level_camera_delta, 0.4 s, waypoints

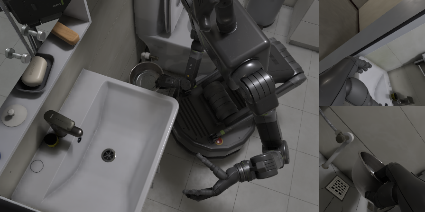R 36 1608 921, -32 91 24, -90 -38 21, 0, tips 16 38 125, 24 54 125, 4 50 125, -12 48 121, -27 52 109. L 127 935 223, -93 2 38, 36 -24 90, 96, tips 15 12 123, 21 -106 124, 4 -106 125, -13 -107 122, -28 -104 102. Camera 1838, 2 90 44, 100 -2 0

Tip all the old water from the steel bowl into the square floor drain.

R495507497501500503500t496535482i496483492m500497498r501496498l500496498 L502506500499500501500
